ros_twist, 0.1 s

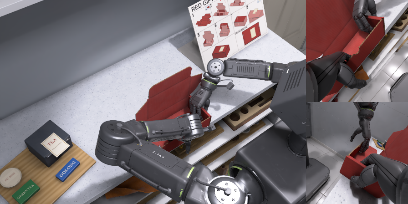R 454 -103 876, -28 8 -96, -6 99 11, 5, tips 13 28 104, 18 46 105, 3 45 105, -11 44 102, -23 44 92. L 384 44 889, -27 5 -96, -94 18 27, 64, tips 13 -13 105, 18 -89 104, 3 -91 105, -10 -88 102, -23 -87 87. Base. Camera -92 536 2021, 49 -36 -79, -59 -81 1

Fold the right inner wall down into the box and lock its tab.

right_twist: {linear: {x: -0.010, y: -0.001, z: -0.001}, angular: {x: 0.00, y: 0.00, z: 0.09}}
right_gripper: {position: 0.000}
right_thumb: {thumb_x: 0.000, thumb_y: 0.000, thumb_z: 0.000}
right_index: {index_x: 0.000, index_y: 0.000, index_z: 0.000}
right_middle: {middle_x: 0.000, middle_y: 0.000, middle_z: 0.000}
right_ring: {ring_x: 0.000, ring_y: 0.000, ring_z: 0.000}
right_little: {little_x: 0.000, little_y: 0.000, little_z: 0.000}
left_twist: {linear: {x: -0.022, y: -0.007, z: -0.001}, angular: {x: 0.00, y: 0.02, z: 0.05}}
left_gripper: {position: 0.078}
left_thumb: {thumb_x: 0.000, thumb_y: 0.000, thumb_z: 0.000}
left_index: {index_x: 0.000, index_y: 0.000, index_z: 0.000}
left_middle: {middle_x: 0.000, middle_y: 0.000, middle_z: 0.000}
left_ring: {ring_x: 0.000, ring_y: 0.000, ring_z: 0.000}
left_little: {little_x: 0.005, little_y: 0.016, little_z: 0.011}
cmd_vel: {linear: {x: 0.000, y: 0.000}, angular: {z: 0.00}}
